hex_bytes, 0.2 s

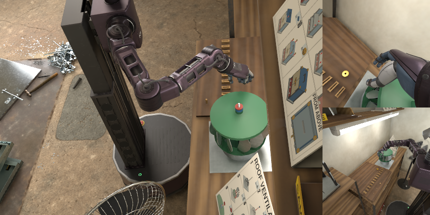R 105 1132 997, -1 100 8, 100 1 1, 45, tips 13 9 105, 20 66 105, 5 67 105, -8 34 55, -18 33 49. Base. Camera 1356, -14 77 62, 98 18 0

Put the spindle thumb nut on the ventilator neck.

8FF833A5C7EC8C786E6DB8017D57FF8008288008008297FD8047FF8137FE803813800800800
